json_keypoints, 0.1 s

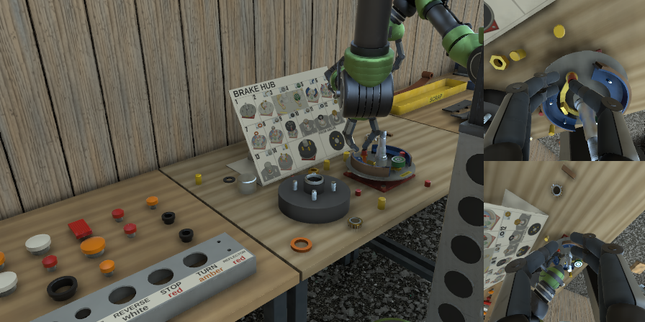R 378 -259 284, 0 0 -100, -80 -60 0, 18, tips 0 -18 145, 12 17 147, -12 17 146. L 325 -92 84, 0 0 -100, -51 -86 0, 14, tips 0 15 144, 12 -16 146, -12 -16 146. Base. Camera -429 914 618, 73 -54 -43, -61 -79 -5
{"right": {"points": [378.2, -258.5, 403.6, 393.2, -247.5, 283.6, 363.3, -270.2, 283.6], "thumb": [0.0, -17.8, 145.2], "index": [11.5, 17.2, 146.9], "middle": [-11.5, 16.5, 146.1]}, "left": {"points": [325.3, -92.3, 203.9, 316.2, -106.8, 84.0, 333.7, -77.8, 83.9], "thumb": [0.0, 15.3, 144.5], "index": [11.5, -15.6, 146.4], "middle": [-11.5, -15.7, 146.1]}, "base": [0.0, 0.0, 0.000]}

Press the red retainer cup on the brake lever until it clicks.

{"right": {"points": [377.4, -258.5, 403.7, 392.5, -247.3, 283.7, 362.2, -270.3, 283.8], "thumb": [0.0, -17.9, 145.2], "index": [11.5, 17.0, 147.0], "middle": [-11.5, 16.1, 146.1]}, "left": {"points": [324.3, -91.3, 182.9, 314.9, -105.8, 62.8, 333.1, -75.3, 63.0], "thumb": [0.0, 17.2, 145.4], "index": [11.5, -15.3, 146.5], "middle": [-11.5, -15.0, 146.0]}, "base": [0.1, -0.1, 0.000]}
